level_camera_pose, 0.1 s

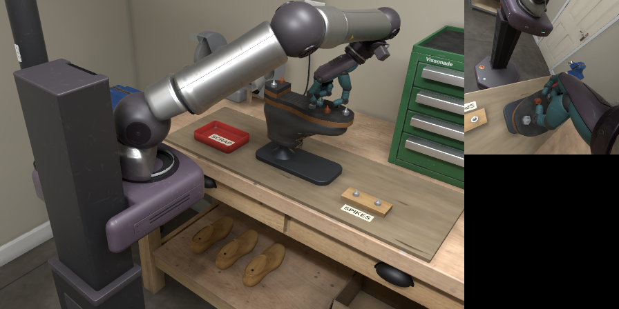R 248 497 1068, 1 100 0, -100 0 -3, 14, tips 18 27 107, 18 67 108, 7 44 67, -10 41 59, -22 41 54. Base. Camera 727, 1 51 86, 100 -1 0
R562624517501600500400500497014t500500500i500500500m500500500r500500500l500500500 B500500500

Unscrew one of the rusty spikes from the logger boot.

R562624517500600500416500554014t500500499i500501500m500500506r500500505l500500503
